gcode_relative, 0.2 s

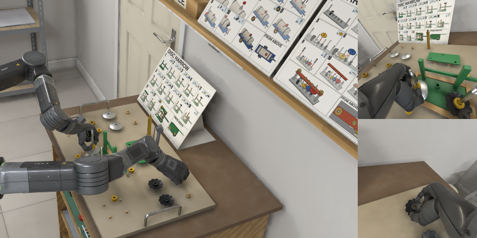R 726 -204 50, 31 30 -91, 71 -71 1, 21, tips 15 21 124, 15 71 126, 6 43 71, -10 40 63, -21 39 57. L 486 50 65, 28 -32 -91, -76 -65 0, 7, tips 17 -30 107, 18 -61 108, 6 -44 66, -10 -42 59, -21 -40 53. Base. Camera 64 -1255 1157, 43 71 -56, 88 -46 9

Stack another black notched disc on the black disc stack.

T1 G91 G1 X0.0 Y0.0 Z0.0 A0.0 B0.0 C0.0 S6.1
T1 M100 (middle) 0.1 0.1 -2.6
T1 M100 (ring) 0.1 -0.1 -2.5
T1 M100 (little) 0.5 0.5 -1.5
T2 G91 G1 X0.0 Y0.0 Z0.0 A0.0 B0.0 C0.0 S8.6
T2 M100 (thumb) 0.0 2.5 1.0
T2 M100 (index) -0.2 -3.1 0.7
